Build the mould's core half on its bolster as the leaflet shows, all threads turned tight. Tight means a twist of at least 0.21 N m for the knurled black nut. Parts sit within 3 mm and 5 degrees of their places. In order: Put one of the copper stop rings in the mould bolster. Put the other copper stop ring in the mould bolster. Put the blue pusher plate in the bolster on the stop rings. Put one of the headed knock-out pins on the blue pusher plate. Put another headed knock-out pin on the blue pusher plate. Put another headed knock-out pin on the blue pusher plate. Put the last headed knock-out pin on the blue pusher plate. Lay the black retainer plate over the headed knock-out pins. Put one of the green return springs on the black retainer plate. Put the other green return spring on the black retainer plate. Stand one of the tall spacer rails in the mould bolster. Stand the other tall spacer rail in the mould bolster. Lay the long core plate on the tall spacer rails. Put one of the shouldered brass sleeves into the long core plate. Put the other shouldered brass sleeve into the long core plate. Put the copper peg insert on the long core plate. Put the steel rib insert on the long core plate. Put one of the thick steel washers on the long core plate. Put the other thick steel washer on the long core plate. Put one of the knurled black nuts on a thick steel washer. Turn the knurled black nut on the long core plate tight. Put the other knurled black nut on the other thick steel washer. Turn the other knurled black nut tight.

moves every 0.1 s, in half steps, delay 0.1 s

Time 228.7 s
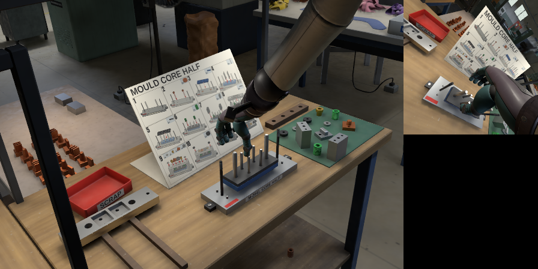C530 R509636465505600508434498575066t515506624i521587625m504587626r488587622l473587610e554517393

B485553500
B487547500
B489539500
B492528500
B495516500
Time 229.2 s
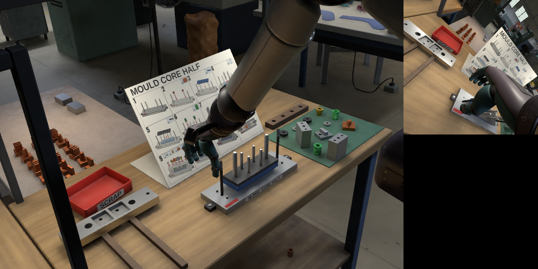C530 R491636448506600508434498575066t515506624i521587625m504587626r488587622l473587610e537517376

hold
R504498503
hold
hold
hold
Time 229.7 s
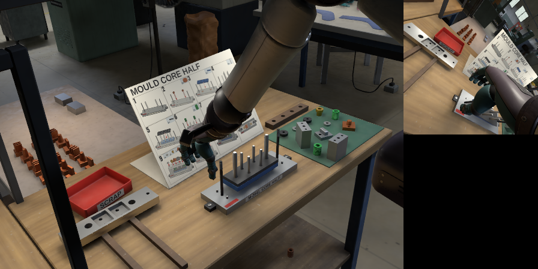C530 R491636448505600508434498575066t515506624i521587625m504587626r488587622l473587610e536517376

hold
hold
hold
R508478503500502500500t500505500i500495500m500495500r500495500l500499499
R519458511500506500500t500512500i500488500m500488500r500488500l500492499
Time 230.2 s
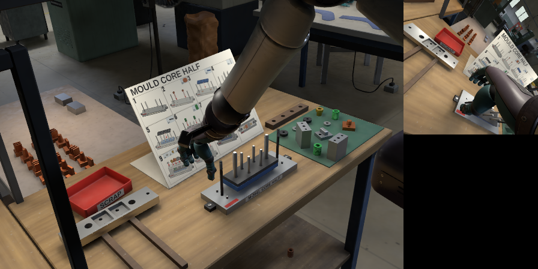C530 R491636447506600508434498575064t515507624i521586625m504587626r488586622l473587610e537516376

R547438536500516502500t500512500m500488500r500488500
R582432561498528502500t500511500i500488500m500488499r500489500
R609442583498536502500t500504500i500498500m500498499r500495500l499495499
R621456593497542504500t501517496i500491498m500495498r500497500l499494500
R627474596497544504500t500503500i500498500m500498500
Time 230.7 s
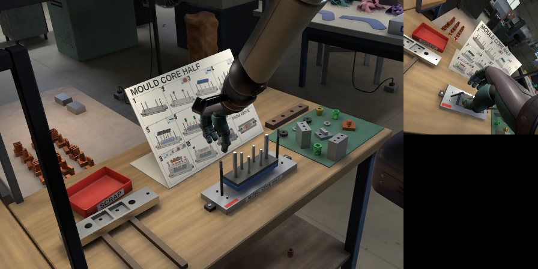C530 R511622463505600505454498589030t515526623i521571625m504572624r488572622l472574609e545503385

R627484596497546504500t501511498i500492499m500495500l500498500
R631492599498546502500t499494502i500501501m500499501
R631496599498546502500
R631498599498544502500
R631502599499544504500m500501500
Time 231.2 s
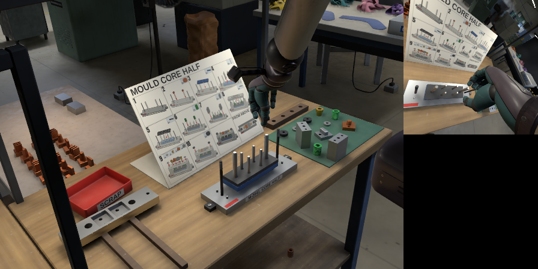C530 R536621482504600501484499599032t515523624i521570625m504570625r488572622l472573609e549500401

R629510599499544504500
R629520597499546504500
R623538594499544504500
R620556589500542502500
R605582579502536502500
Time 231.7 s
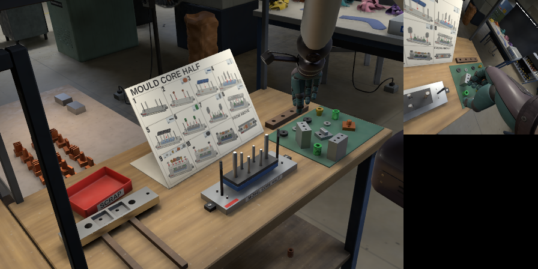C530 R564627503501600499518500598033t515523625i521570625m504571625r488572622l472573609e551505423

R591604567502532502500e466612592
R567624549502522502500e454638576
R545630533502516502500e451646555
R526610516e459626532
R511578506e470592514
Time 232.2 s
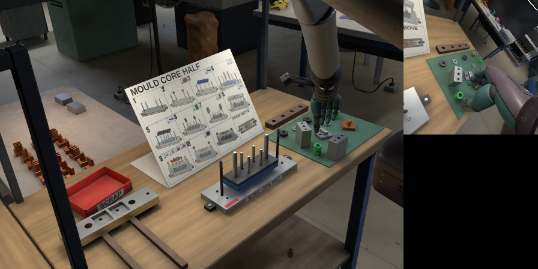C530 R578653514500600500534500594033t515523625i521570625m504571625r488572622l472573609e543532439

R506542499e483550504
Re490526498
hold
hold
hold
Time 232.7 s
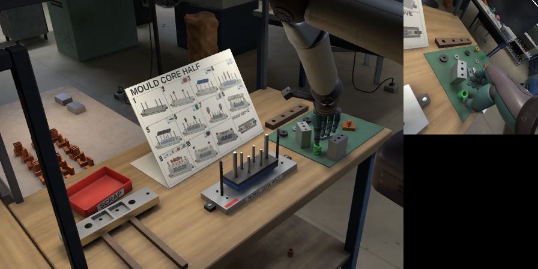C530 R578659514500600500534500594033t515523625i521570625m504571625r488572622l472573609e541539439

R500508500
R500518500
R500530500
R502536500
R502534500
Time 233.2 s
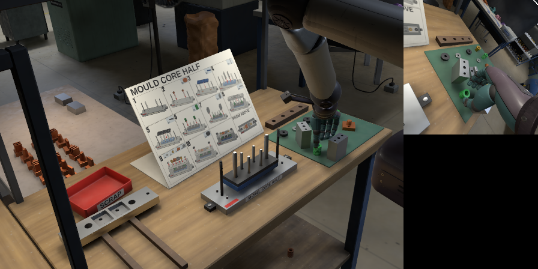C530 R578663514500600500534500594033t515523625i521570625m504571625r488572622l472573609e540544440

R502526498
R502514498500500500500
hold
R502500500
hold
hold
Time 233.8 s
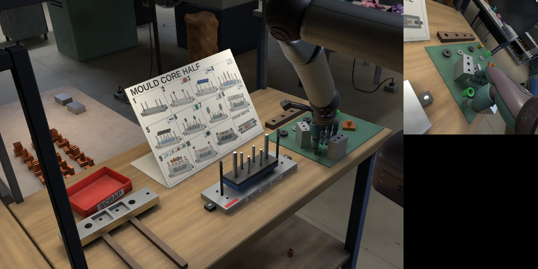C530 R578667514500600500534500594033t515523625i521570625m504571625r488572622l472573609e539548440

hold
Rt500506500i500495500m500495500r500495500l500495500
hold
Rt500506500i500495500m500495500r500495500l500495500
Rt500505500i500495500m500495500r500495500l500495500
Rt500505500i500495500m500495500r500495500l500495500
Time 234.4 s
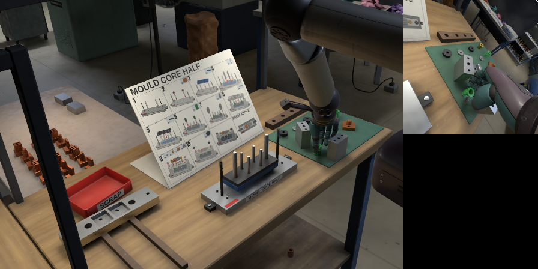C530 R578667514500600500534500594022t515529625i521565625m504566625r488567622l472568609e539548440

Rt500505500i500494500m500495500r500495500l500495500
Rt500500499i500494500m500500499r500495500l500495500
Rt500504499i500498500m500499500r500494500l500494500
Rt501510497i500497498m500498499
Rt502516496i500495498m500496499
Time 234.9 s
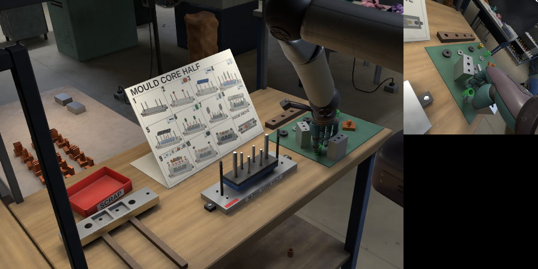C530 R578667514500600500534500594017t515530625i521560626m504563625r488559622l472560609e539548440

R502496498t501512497i500495498
R502486498
R502470498
R500438498500498500500
R495408495500494500500
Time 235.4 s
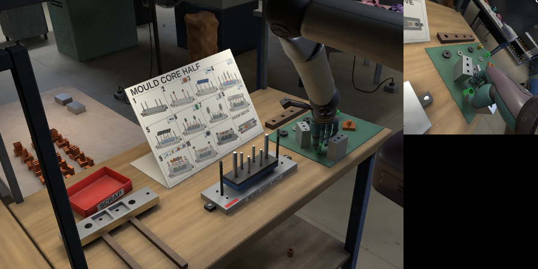C530 R578664514500600500534500594015t515532624i521561626m504563626r488557622l472558609e540542440

R483382489500486500500t501511497i500494498m500495498
R470372481500476500500t501513496i500493498
R450374470500462500500e538372447
R431386459500448500500t501514496i499492498m501494498r500499500e538386437
R411408448498434500500t501514496i499492497e528410434
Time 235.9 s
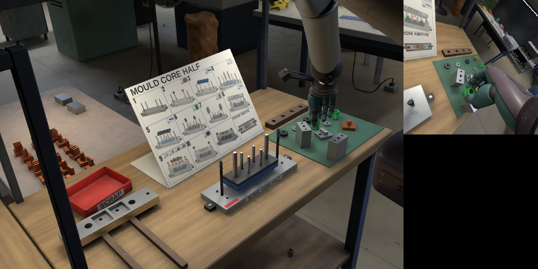C530 R571638510500600500518500598014t515533624i522561626m504563625r488557622l472558609e547515430

R396430440498422500500e523430441
R385456434498414500500
R383476431500412502500
R389502434500416502500
R406520443500428502500e479520489
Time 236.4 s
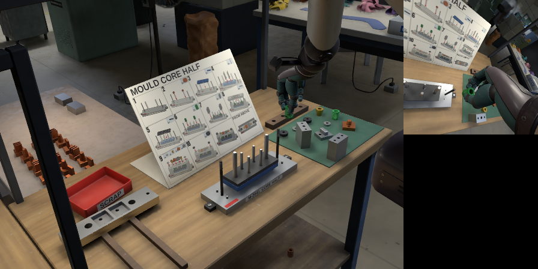C530 R547626497501600500458500591014t515533624i521560625m504563626r488556622l472558609e549505420

R439534462500452502500e472534500
R470538481500476502500
R493526495
hold
hold
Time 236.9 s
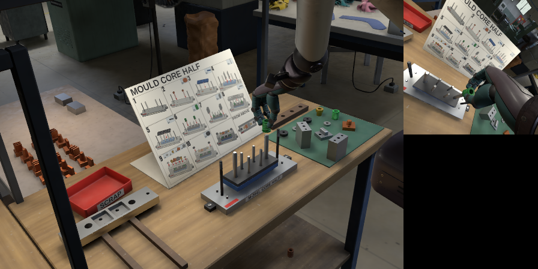C530 R536632491500600500434500575014t515533624i521560625m504563626r488556622l472558609e545511420

hold
R504500499
R504504499502500498500
R505508497506500499500
R505510497506500499500
R504512499m500493497
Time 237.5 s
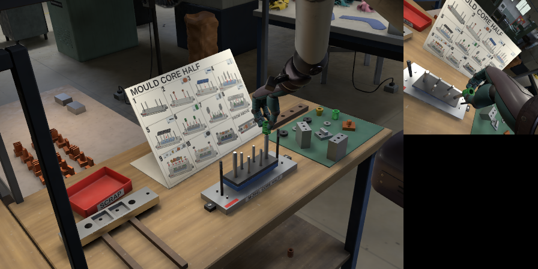C530 R536634491501600502434499575014t515533624i521560625m504563626r488556622l472558609e543513419

R502512500
R502512500
R502512498
R502512498
hold
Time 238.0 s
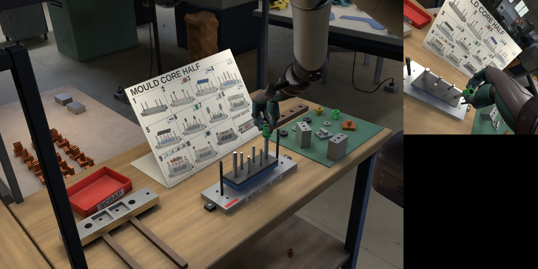C530 R536637491501600503434498575014t515532624i521560625m504563625r488556622l472558609e541516419

hold
hold
hold
R504512499
R504528499
R502546498
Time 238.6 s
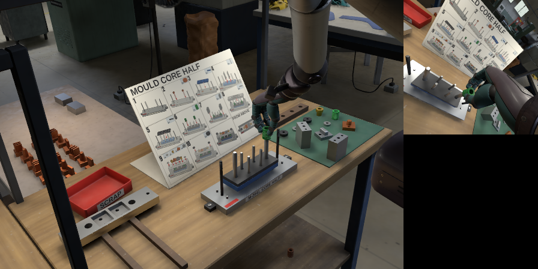C530 R536639491501600503434498575014t515533624i521560625m504563625r488556622l472558609e540518420

R502558500e470562510
R502562498
R504560499
R502546498
R504532501
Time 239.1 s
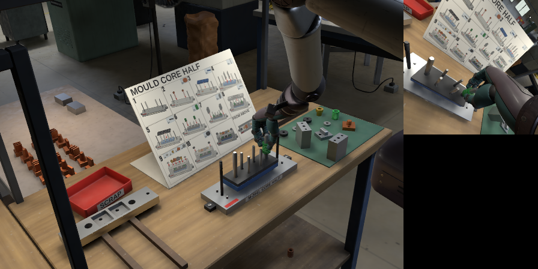C530 R536651491501600503434498575014t515532624i521560625m504563625r488556622l472558609e534531423

R502516498
R502506498
hold
hold
Rt501510497i499495499m500494498
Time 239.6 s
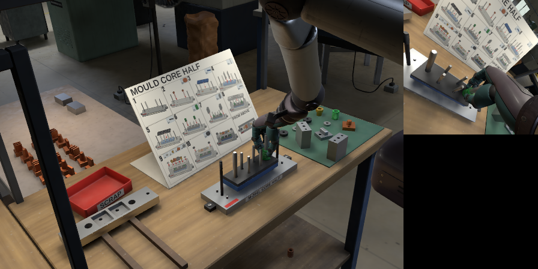C530 R536654491501600503434498575014t515532624i521560625m504563625r488556622l472558609e534533423

Rt500504499i500498499m500498499
Rt500499500i500501500m500501500r500501500l500501500
Rt500497500i500503500m500503500r500504500l500504500
Rt500495500i500505500m500505500r500506500l500506500
Rt500490500i500510500m500510500r500513500l500509500
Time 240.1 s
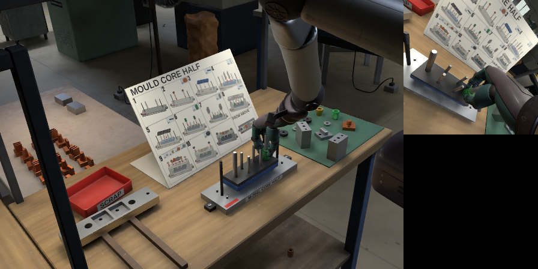C530 R536655491501600503434498575020t515530624i521563625m504566625r488559622l472562609e534533423

R502498500t500492500i500508500m500506500r500512500l500510500
Rt500496500i500505500m500502500l500509500
hold
hold
hold
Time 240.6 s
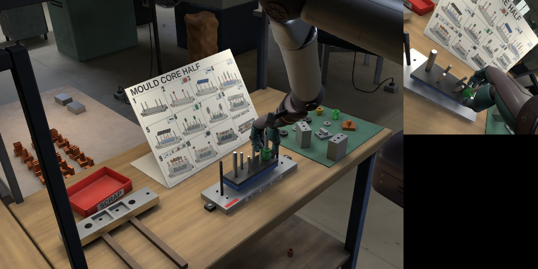C530 R536654491501600503434498575033t515523625i521571625m504571625r488571622l472573609e534533423

hold
R502494498
R502480498
R502458498e512462490
R502420500e527426484
R504386501e546392477
R504362501e567370472
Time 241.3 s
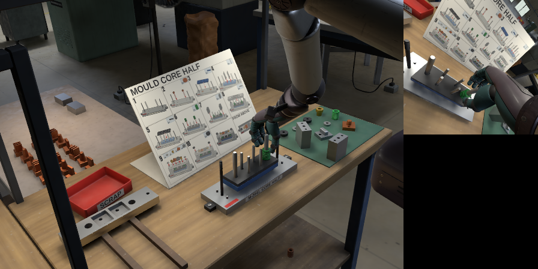C530 R536646491501600503434498575033t515523625i521571625m504571625r488571622l472573609e538522420

R504362499e580372470
R504386501
R504420501
R504458501
R502482500
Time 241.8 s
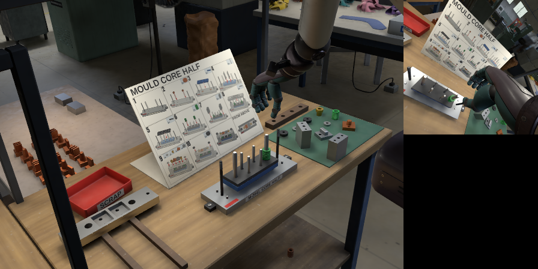C530 R536621491501600503434498575033t515523625i521571625m504571625r488571622l472573609e552501415

hold
hold
hold
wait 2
R503500496502500502500e505496505
R503500492501502504500e516488513
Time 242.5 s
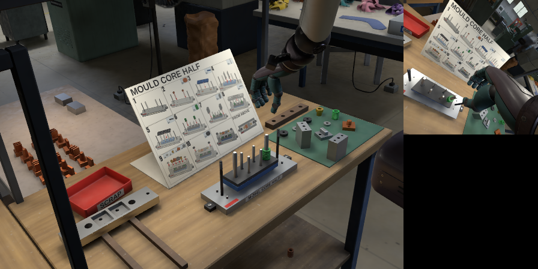C530 R536620491501600503434498575033t515523625i521571625m504571625r488571622l472573609e553500415

R503500490503502507500e531480521
R504498486503504507500e543474525
R503496480503504505500e554468529
R504492474503504505500e563464528
R505488468502504502500e571462527
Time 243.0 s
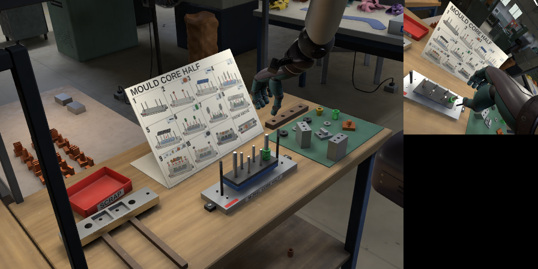C530 R536619488497600506436493577033t515523625i521571625m504571625r488571622l472573609e562494420

R508486461e576464522
R507482453496500497500e576464516
R506480448494496497500e575466510
R504476446495494495500e570468505
R504476448495492495500e565474500
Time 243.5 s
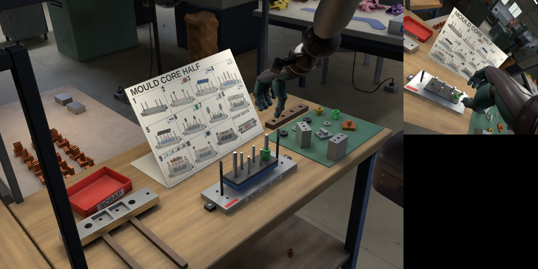C530 R536616478498600504436496577033t515523625i521571625m504571625r488571622l472573609e578487423

R504478450494492497500e555478496
R502482458494492497500e545484495
R503484468496492497500e533488495
R503490478e521492497
Re508496499
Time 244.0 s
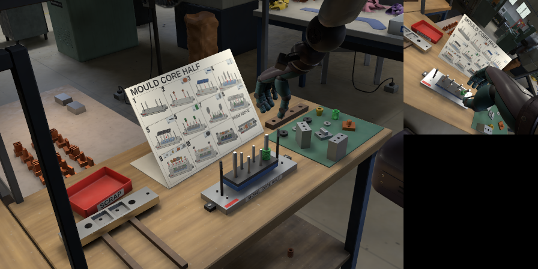C530 R536612469500600501432500573033t515523625i521571625m504571625r488571622l472573609e588483422

hold
hold
R514498516498502502500
R527498536500504502500
R552500571500508500500
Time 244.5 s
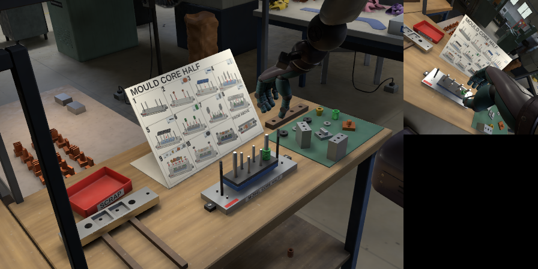C530 R538612471500600500433500574033t515523625i521571625m504571625r488571622l472573609e590483424

R572500598500512500500
R585500618500516500500
R592498625500518500500
R592500627500518500500
R592500627500516500500
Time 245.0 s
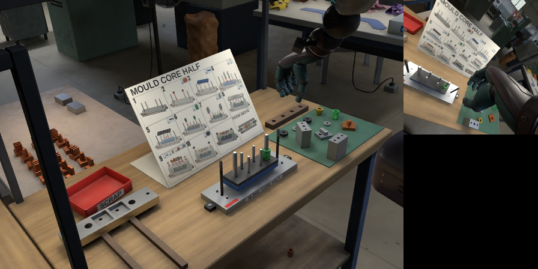C530 R556612496500600500441500581033t515523625i521571625m504571625r488571622l472573609e604487436

R592502627500516500500
R592502627500516500500
R592508625500518500500
R590512625502516500500
R588520623502516500500
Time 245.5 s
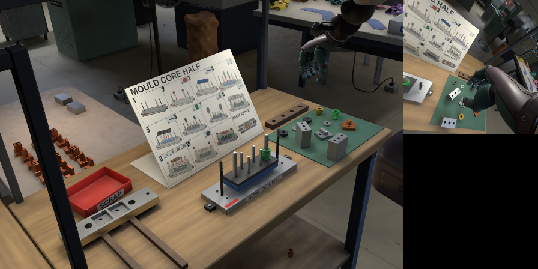C530 R576614524500600499452501588033t515523625i521571625m504571625r488571622l472573609e620497449

R586528623502516500500
R587540621500516500500
R585552618500516500500
R580566611502516500500
R573582602502514500500
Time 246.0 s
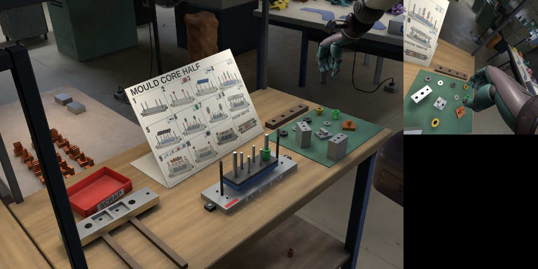C530 R595623551500600499463501593033t515523625i521571625m504571625r488571622l472573609e629515462

R563600589502512500500
R552618573502510500500
R537630552502508500500
R523630532
R510606516
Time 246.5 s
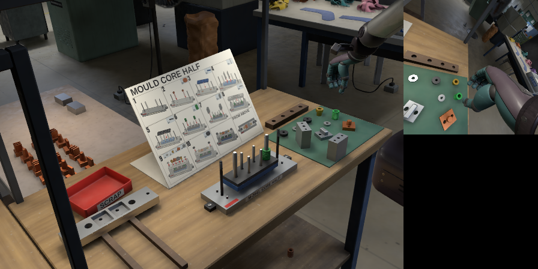C530 R607649567499600499470501595033t515523625i521571625m504571625r488571622l472573609e632543473

R501576504502502498500
R498538498
R499516496
hold
hold
